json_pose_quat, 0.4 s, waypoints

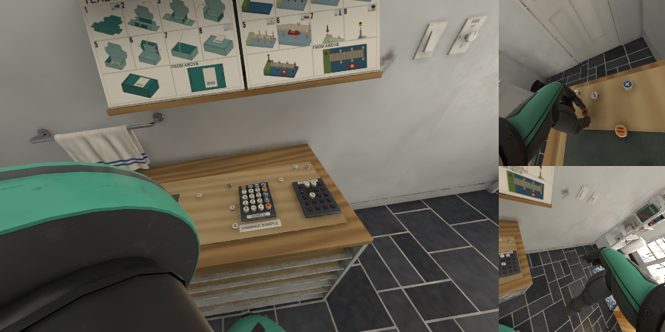R 482 -72 1281, 0 0 -100, 100 0 0, 96, tips 15 -12 123, 21 106 124, 4 106 125, -13 107 122, -28 104 102. L -69 708 793, 0 2 -100, 96 -29 -1, 6, tips 15 -31 124, 15 -61 125, 6 -44 71, -10 -40 62, -21 -39 56. Base. Head 43 34. Camera 129 60 1283, 51 56 -65, 67 -73 -10
{"right": {"position": [0.482, -0.072, 1.281], "rotation": [0.000, 0.707, 0.707, 0.000], "gripper": 0.096, "thumb": [0.015, -0.012, 0.123], "index": [0.021, 0.106, 0.124], "middle": [0.004, 0.106, 0.125], "ring": [-0.013, 0.107, 0.122], "little": [-0.028, 0.104, 0.102]}, "left": {"position": [-0.069, 0.708, 0.793], "rotation": [0.007, -0.802, -0.597, -0.005], "gripper": 0.006, "thumb": [0.015, -0.031, 0.124], "index": [0.015, -0.061, 0.125], "middle": [0.006, -0.044, 0.071], "ring": [-0.010, -0.040, 0.062], "little": [-0.021, -0.039, 0.056]}, "base": [0.000, 0.000, 0.000], "head": [0.750, 0.601]}

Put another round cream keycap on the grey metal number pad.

{"right": {"position": [0.482, -0.073, 1.281]}, "left": {"position": [0.035, 0.677, 0.823], "rotation": [0.007, -0.951, -0.308, -0.006], "gripper": 0.000, "thumb": [0.016, -0.036, 0.123], "index": [0.016, -0.055, 0.124], "middle": [0.006, -0.044, 0.067], "ring": [-0.010, -0.040, 0.061], "little": [-0.021, -0.040, 0.055]}}
